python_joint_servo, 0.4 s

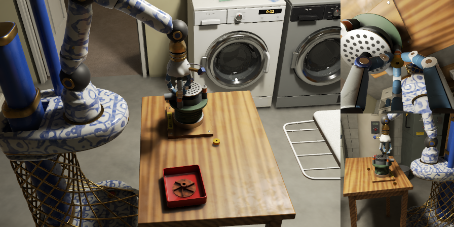R joints 19 10 16 115 -4 55 149, 442 -26 987, 1 0 -100, -86 -51 0, 19, tips 0 -17 146, 15 8 146, -17 9 146. Torso joints 508. Base. Camera 411 -1196 1784, -1 80 -61, 100 -3 -4
arm.servo_j([0.326, 0.182, 0.285, 2.002, -0.063, 0.959, 2.596])
arm.gripper.move(0.019)
arm.move_thumb(0.000, -0.017, 0.146)
arm.move_index(0.015, 0.008, 0.146)
arm.move_middle(-0.017, 0.009, 0.146)
torso.move(0.508)
base.move(0.000, 0.000, 0.000)

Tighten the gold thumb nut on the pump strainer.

arm.servo_j([0.290, 0.180, 0.248, 2.004, -0.056, 0.957, 2.859])
arm.gripper.move(0.004)
arm.move_thumb(0.000, 0.005, 0.134)
arm.move_index(-0.014, -0.005, 0.127)
arm.move_middle(0.010, -0.007, 0.128)
base.move(0.000, 0.000, 0.001)
